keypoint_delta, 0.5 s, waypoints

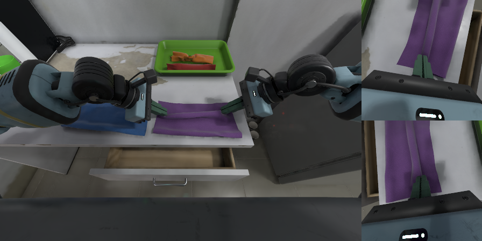R 151 346 265, -59 79 16, -5 -24 97, 2. L -60 345 256, 56 80 22, 5 23 -97, 2. Base. Head 0 57. Camera 498, 0 84 54, 100 0 0

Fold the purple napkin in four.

R500502526500502496499500504 L499503523500501497500498506 B500500500 E499499
